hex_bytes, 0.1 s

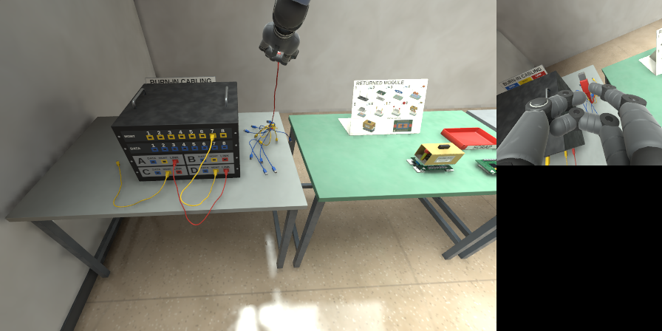R 93 230 806, -2 61 79, 92 33 -24, 0, tips 0 0 169, 15 25 179, -15 -24 120. Base. Head -3 43. Camera 1572, 0 68 73, 100 0 0

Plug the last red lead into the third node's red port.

8017FF813800800800FFF8008008008008008008008008006A2828802800800
